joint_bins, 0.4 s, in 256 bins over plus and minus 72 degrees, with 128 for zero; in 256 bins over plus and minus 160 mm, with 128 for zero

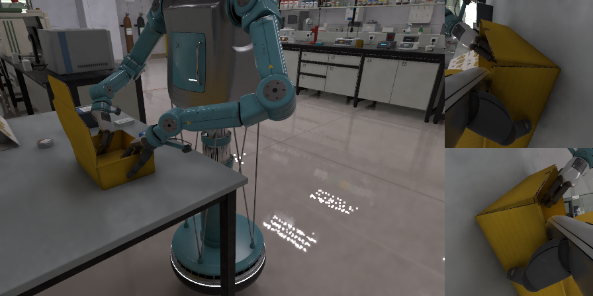R joints 22 39 -48 100 55 -40 -65, 432 -135 820, 48 0 -88, 0 100 0, 3, tips 12 38 123, 19 56 124, 4 57 124. L joints 26 42 -60 103 39 -29 -49, 432 111 829, 61 -1 -80, 1 100 -1, 5, tips 15 -38 123, 21 -57 124, 4 -58 123. Torso joints 383. Base. Camera 720 873 1247, -60 -69 -41, -75 66 -1

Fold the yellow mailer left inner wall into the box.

128 128 128 128 128 128 128 0 128 128 128 128 128 128 128 128 128 121 126 131 126 116 136 128 0 128 129 128 128 127 128 128 128 128 128 128 128 128
